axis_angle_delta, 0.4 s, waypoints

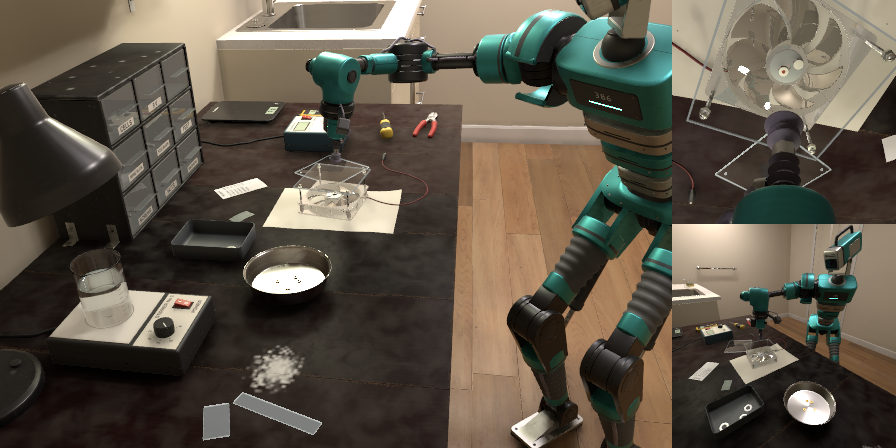R 471 -371 100, 8 -4 -100, 97 -24 8, 0. Camera 1144 659 625, -47 -74 -48, -82 56 -5

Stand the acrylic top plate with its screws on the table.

position: 0.7 0.0 -3.8; rotation: 0.44 0.90 0.00 4.7
